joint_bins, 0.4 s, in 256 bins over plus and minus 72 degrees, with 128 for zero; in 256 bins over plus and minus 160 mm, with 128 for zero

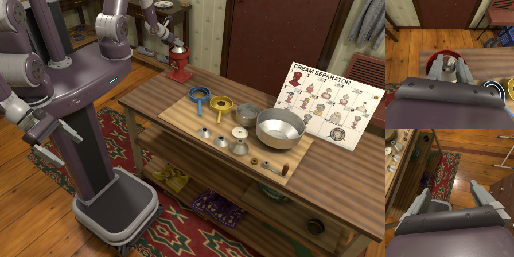R joints 58 -11 56 139 105 44 -5, 268 -252 310, 64 24 -73, 35 -94 0, 94. L joints 108 40 41 84 136 38 14, -7 697 228, 21 75 -63, 96 -28 0, 34. Torso joints 828. Base. Camera 900 -514 933, -41 61 -68, 83 56 1

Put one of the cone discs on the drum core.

128 128 128 128 128 128 128 255 128 128 128 128 127 127 129 142 128 128 128 128
